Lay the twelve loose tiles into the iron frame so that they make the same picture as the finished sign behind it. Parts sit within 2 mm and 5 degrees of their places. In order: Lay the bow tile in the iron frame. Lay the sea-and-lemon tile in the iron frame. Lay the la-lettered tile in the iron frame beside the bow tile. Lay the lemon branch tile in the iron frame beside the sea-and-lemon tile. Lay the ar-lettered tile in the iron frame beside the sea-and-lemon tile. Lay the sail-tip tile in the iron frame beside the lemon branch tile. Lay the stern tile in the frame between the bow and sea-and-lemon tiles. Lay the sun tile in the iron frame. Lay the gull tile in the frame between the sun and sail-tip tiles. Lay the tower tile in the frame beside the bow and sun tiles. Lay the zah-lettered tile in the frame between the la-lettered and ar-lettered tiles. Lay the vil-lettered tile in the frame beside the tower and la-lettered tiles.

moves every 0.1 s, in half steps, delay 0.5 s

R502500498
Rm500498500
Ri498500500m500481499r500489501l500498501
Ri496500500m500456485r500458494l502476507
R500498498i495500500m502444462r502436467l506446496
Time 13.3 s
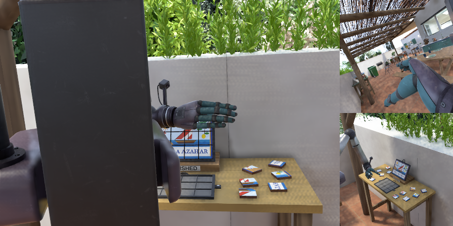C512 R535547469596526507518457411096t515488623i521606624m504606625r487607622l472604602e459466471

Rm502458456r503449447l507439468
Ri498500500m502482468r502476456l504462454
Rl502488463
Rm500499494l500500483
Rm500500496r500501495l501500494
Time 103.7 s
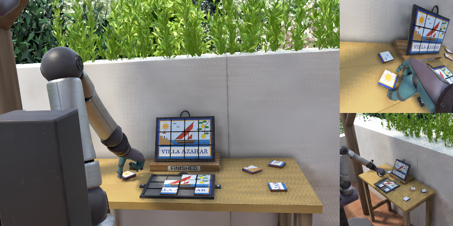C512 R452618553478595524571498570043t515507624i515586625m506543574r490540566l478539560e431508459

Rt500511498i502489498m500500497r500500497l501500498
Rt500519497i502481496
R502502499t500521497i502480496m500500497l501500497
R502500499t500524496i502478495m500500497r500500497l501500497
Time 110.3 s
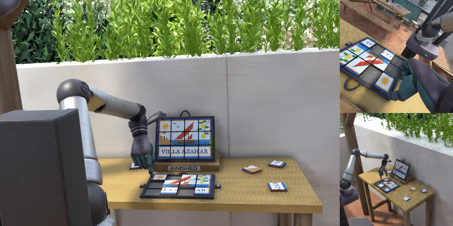C512 R475611540522597505505504400043t515507624i515586626m506543574r490540566l479539559e424525489

R464500513508426492500
R466502523507426491500
R469502535508426488500
R471504549506424484500
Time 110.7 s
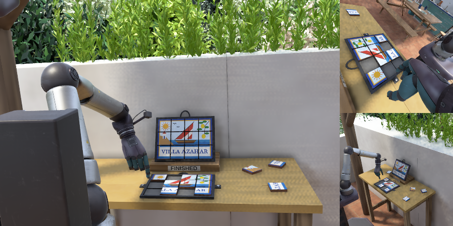C512 R468610536512597521549513414043t515507624i515586626m506543574r490540566l479539559e423515472

R471506566506426482500
R477508590506430482500
R483510611506436482500
R493512622503450486500
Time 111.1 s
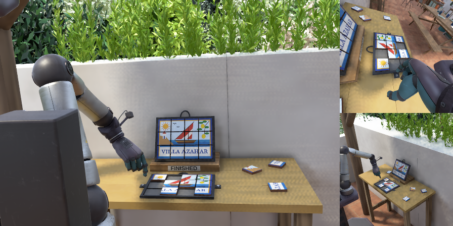C512 R461610540505595529583512446043t515507624i515586626m506543574r490540566l479539559e424511463

R502512618502466490500
R508510598502482495500
R510508570
R509504537
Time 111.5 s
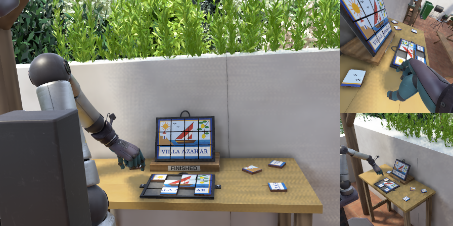C512 R456611553500594534599504488043t515507624i515586626m506543574r490540566l479539559e421513465

R506500515503500501500
hold
hold
hold
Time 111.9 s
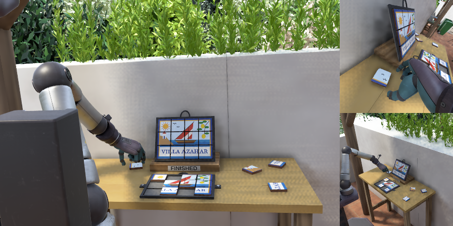C512 R455614573499594534600498509043t515507624i515586626m506543574r490540566l479539559e419519477

R501510497
R503520497
R503526497
R504522498
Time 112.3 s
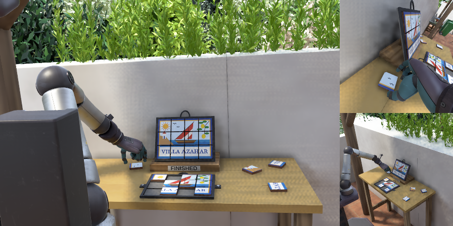C512 R456614577498594535600498510043t515507624i515586626m506543574r490540566l479539559e419520479

R502518499
R501512497t500505500i500495500
R501510497t500511500i500489500
R501506497t500511500i500489500
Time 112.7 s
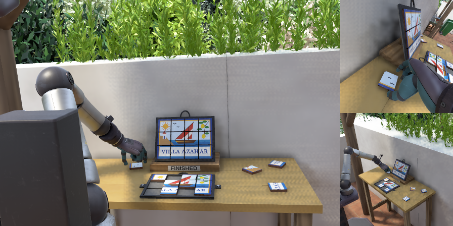C512 R456617576499594535600498509043t515507624i515586626m506543574r490540566l479539559e418521480

Rt500510500i500488500
Rt500502500i501496500
Rt500511499i502489498m500500497r500500498l500500498
Rt500519497i502481496r500500497
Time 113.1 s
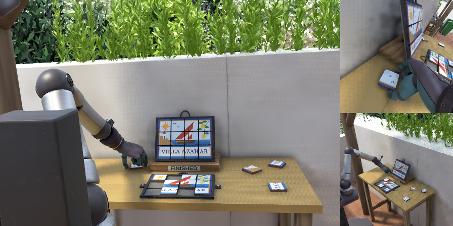C512 R456620576498594535600498509036t515511624i515582626m506543574r490540566l479539559e417522482

Rt500522496i502480495m500500497l501500497
Rt500524495i502478495m500500497r500500497
R504490498t501524496m500500497r499500497l501501498
R502476495m500500497l500500498
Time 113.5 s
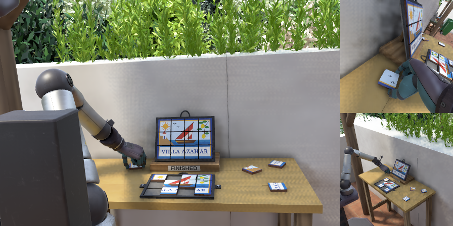C512 R456620576498594535600498509033t516512625i515577626m506543574r490540565l479539559e417522482

R500462474m500500497r500500497l500500498
R497454445500502500500
R498458408500512504500m500500497r500501497l500501498e520452424
R505464381499526507500e527450415
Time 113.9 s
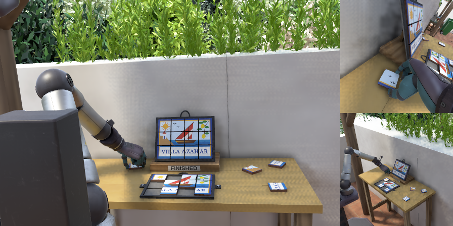C512 R456620576498594535600499509032t515513624i515576625m506543570r490540561l479540556e417522482

R520472370496544512500m500500497l500501498
R531478377495560515500
R543482395494570518500m500501498r500501499l500501498
R547486415494576518500
